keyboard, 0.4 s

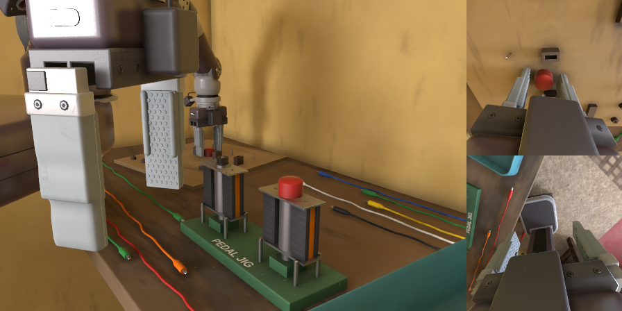R -69 93 257, 0 100 0, -29 0 -96, 94. L -70 279 1124, 0 100 0, -83 0 -55, 48. Base. Camera 304, 0 25 97, 100 1 0

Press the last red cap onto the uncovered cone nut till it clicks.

L> f1 x48
